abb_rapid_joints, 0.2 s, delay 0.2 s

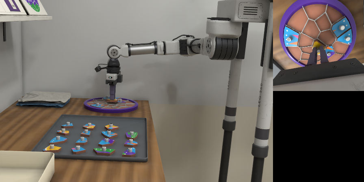R joints 89 85 -96 91 85 -84 18, 640 -381 791, 0 0 -100, -27 -96 0, 11. Torso joints 605. Base. Camera 730 1363 1184, -12 -97 -20, -99 11 4
MoveAbsJ [89.1,85.3,-95.7,90.5,85.3,-84.3,17.8], vmax, fine, tool0;
g_MoveTo 11.4;
Set_torso [605.4];
Set_base [0.0,0.0,0.0];

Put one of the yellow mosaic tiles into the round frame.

MoveAbsJ [88.9,84.1,-97.0,89.9,84.1,-83.1,18.1], vmax, fine, tool0;
g_MoveTo 0.0;
Set_torso [607.2];
